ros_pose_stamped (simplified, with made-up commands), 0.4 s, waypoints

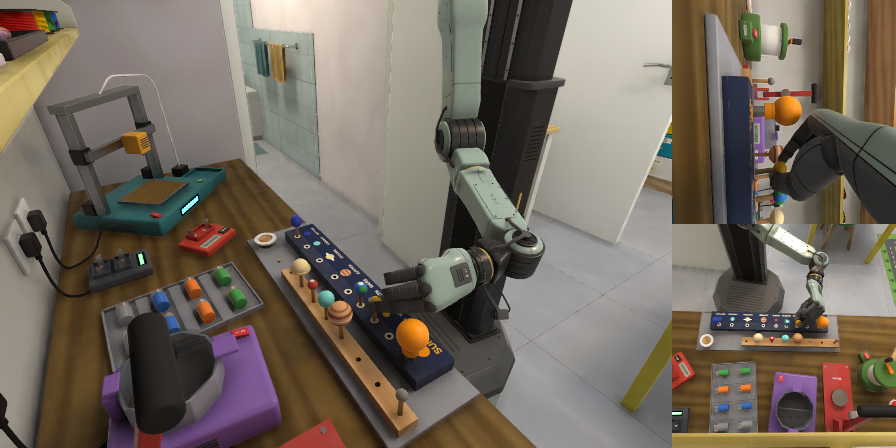R 473 386 82, 73 -54 -42, 69 57 45, 8, tips 20 35 149, 21 72 150, 8 53 82, -14 50 73. Camera 711 796 520, -32 -80 -51, -92 38 -2
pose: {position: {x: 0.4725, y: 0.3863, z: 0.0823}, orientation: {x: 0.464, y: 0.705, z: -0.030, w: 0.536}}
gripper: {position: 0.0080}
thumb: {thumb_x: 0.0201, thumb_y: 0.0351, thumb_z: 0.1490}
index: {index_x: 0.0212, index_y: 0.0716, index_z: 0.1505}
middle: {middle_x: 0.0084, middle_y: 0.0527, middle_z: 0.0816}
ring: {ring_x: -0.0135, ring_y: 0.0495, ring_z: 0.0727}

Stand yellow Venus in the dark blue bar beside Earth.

pose: {position: {x: 0.4726, y: 0.3865, z: 0.0814}, orientation: {x: 0.464, y: 0.705, z: -0.029, w: 0.536}}
gripper: {position: 0.0068}
thumb: {thumb_x: 0.0201, thumb_y: 0.0350, thumb_z: 0.1490}
index: {index_x: 0.0213, index_y: 0.0717, index_z: 0.1505}
middle: {middle_x: 0.0083, middle_y: 0.0526, middle_z: 0.0822}
ring: {ring_x: -0.0135, ring_y: 0.0495, ring_z: 0.0726}
